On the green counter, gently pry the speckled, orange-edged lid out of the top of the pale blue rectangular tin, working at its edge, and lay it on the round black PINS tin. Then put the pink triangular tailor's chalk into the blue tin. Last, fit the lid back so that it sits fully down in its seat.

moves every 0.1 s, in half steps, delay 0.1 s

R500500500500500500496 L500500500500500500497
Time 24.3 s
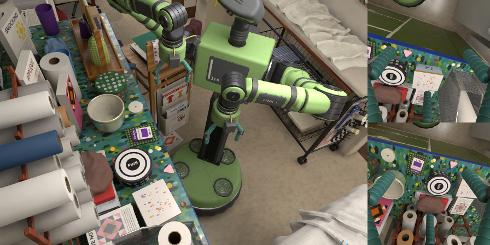C554 R497672420501600500593499463102e454633472 L539694377500600500593500464102e608648377

R491506495495504494500 L496506498499492506500
R479514486490508485492 L489516496500478513496
R468524479484514477500 L484524492499466518500
R460528475482516471496 L478528492500460523500
R459528474481516469500 L477528490500460526500
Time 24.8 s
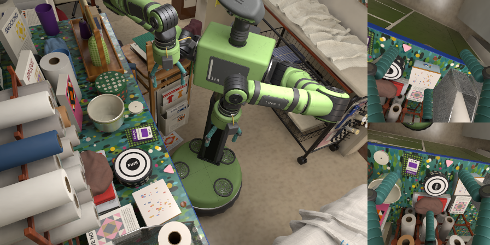C554 R494674417509599493590489459091e450637474 L537696377493600499597507476096e610649376

R459528474481516469496 L477530490503460526494
R462526474481516472500 L480530490507462525500
R465528474481516472496 L480530490513464526500
R466530476481518472500 L480530490515466526497
R464532477481518472496 L479530489517466528494
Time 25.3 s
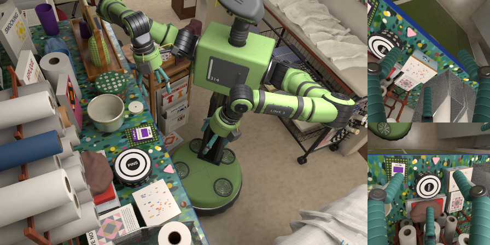C554 R485680412529593477580463452081e439651482 L532703375474597499597526505088e616654375

R463534478482518474500 L477532490519466528500e531530494
R463532478482518474495 L477532493524468527497
R464534480482518474500 L478532492527470525500
R467534480481520472495 L478532492529472523497
R468536482481520472500 L477532490530472525500
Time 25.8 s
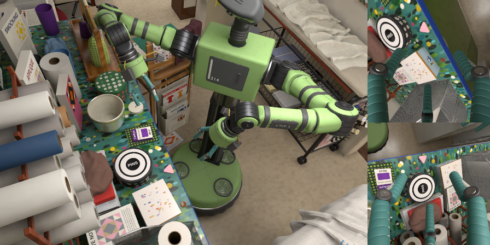C554 R477688407542581460563442449068e434667491 L528709373456590506585540533078e622661373

R471536482482520474495 L477532490531474524496
R471538482482520474500 L477532490531474524500
R471538482483520472494 L478532492533474522497
R472538484483522472500 L478532492533474522500
R474538483483522472494 L478530492533474520497
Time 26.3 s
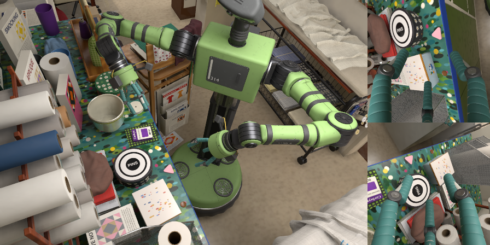C554 R471696403550565443542424450054e433681500 L523716371439578516569542559070e626671371

R476540483482522474500 L479530489533472520500
R478540482482522474492 L479528489533472520497
R480540480483522475500 L479530489532470521500
R483540478483522475491 L479530489530470519500
R486540476485524474500 L480530490530470519497
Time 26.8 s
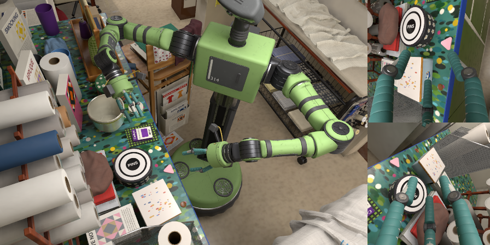C554 R466704400550546427518412456036e436692509 L518723369425563519549533581064e629681370

R486542473486526476489 L480528490529470521495e510530500
R485542468487526477500e503500508 L481526489529468521500
R486542463487528477488e498486497 L481526489527468522497
R487544457491530479500e490478485 L483526488527466522500
R489544450492534481492e484474470 L484526490526466520500
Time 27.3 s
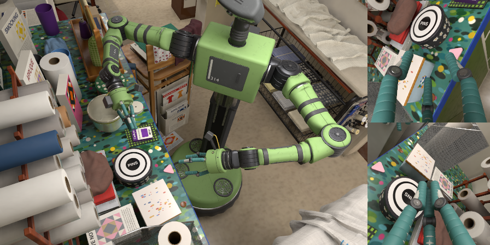C554 R463713393542529414494407465005e438694512 L513729367413548513524519595056e631688371

R492540451496530485500 L485522491524470517500
R497530457497524490500 L488514494518478514500
R500522464498520494500 L491512495514484512500
R502522470501518494500 L492510496511486511497
R505522468501518494500 L493510495511484511495
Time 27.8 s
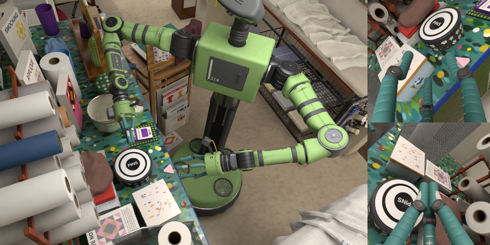C554 R462720384527523407479407470002e434689504 L510733365407536502504505600056e629688370

R512528457503524495500 L489512493516478513500
R521536445505530493500 L487518490521472517500e474500493
R533542441507534492500 L486522486523468520500
R544544445507536492500 L489526486525466521495
R555542457508538491500 L487522487523466523500
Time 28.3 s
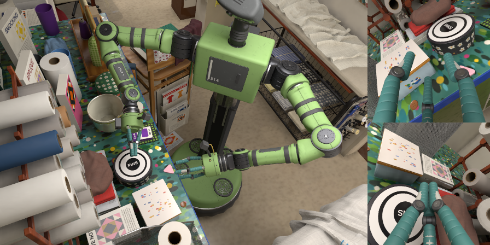C554 R466727373510525404468409473002e431686488 L508736363404526489486491599048e624687369

R566542471511538491500e511542382 L488522491523468525500e481530495
R571542487513536490500e519554386 L488520491523468525500e477564503
R574544503515534490500 L488520491522468528496e479572506
R574544516515532490500 L487520490522468528500
R568546518515528493500 L489520489522468528500
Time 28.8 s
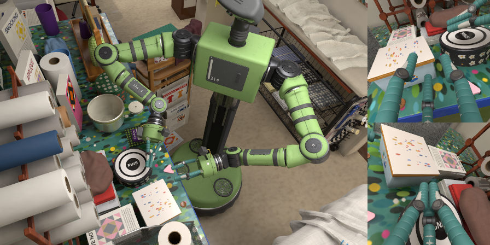C554 R480737369487534407455414475002e433691461 L505741361406511469467470589042e620698369

R550552514512520496500 L489520489522470528500
R531552506508514497500 L490520490521470527500
R511540501 L492514493515480519500
L494506499509490511497
hold
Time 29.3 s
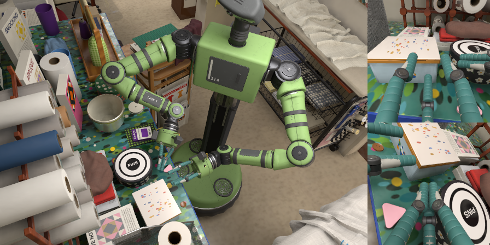C554 R489746371477540412449417475002e441699445 L503745359412501452458451576042e614712372

hold
hold
hold
hold
hold
L484504492
